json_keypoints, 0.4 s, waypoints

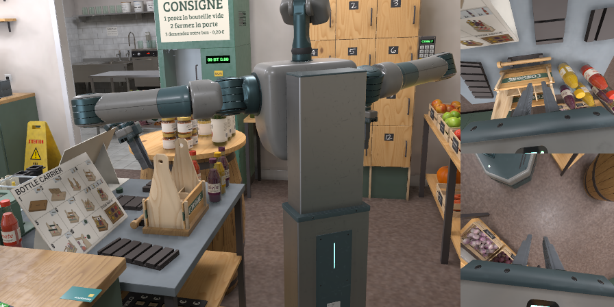R 491 -490 154, 0 0 -100, 98 20 0, 30. L 431 491 204, -19 -34 -92, 88 -48 0, 24. Base. Camera -1307 598 724, 93 -24 -28, -26 -96 -5
{"right": {"points": [491.3, -489.5, 274.3, 466.9, -494.8, 154.3, 515.8, -484.9, 154.3]}, "left": {"points": [453.4, 532.2, 314.5, 449.9, 480.9, 203.9, 411.4, 502.0, 204.0]}, "base": [0.0, 0.0, 0.000]}

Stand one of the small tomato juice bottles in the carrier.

{"right": {"points": [491.5, -491.0, 273.6, 467.0, -496.0, 153.6, 516.0, -486.1, 153.6]}, "left": {"points": [453.6, 530.5, 315.1, 450.0, 479.4, 204.4, 411.5, 500.6, 204.6]}, "base": [-41.4, 21.7, -0.028]}
